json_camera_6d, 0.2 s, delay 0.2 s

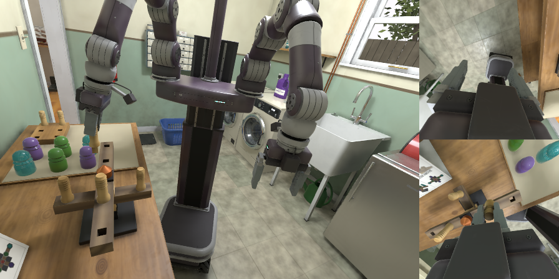R -348 -32 573, -37 84 40, -14 -47 87, 22. L 170 122 509, -15 88 45, -98 -18 2, 94. Base. Camera 1351, 15 -88 -45
{"right": {"position": [-0.348, -0.032, 0.573], "rotation": [-0.918, -0.263, -0.296, -0.144, -0.474, 0.869], "gripper": 0.022}, "left": {"position": [0.170, 0.122, 0.509], "rotation": [-0.099, 0.443, -0.891, -0.984, -0.177, 0.021], "gripper": 0.094}, "base": [0.000, 0.000, 0.000]}

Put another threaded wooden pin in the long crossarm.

{"right": {"position": [-0.317, -0.014, 0.567], "rotation": [-0.922, -0.254, -0.291, -0.145, -0.471, 0.870], "gripper": 0.012}, "left": {"position": [0.170, 0.122, 0.509], "rotation": [-0.099, 0.443, -0.891, -0.984, -0.177, 0.022], "gripper": 0.094}, "base": [0.000, 0.000, 0.000]}
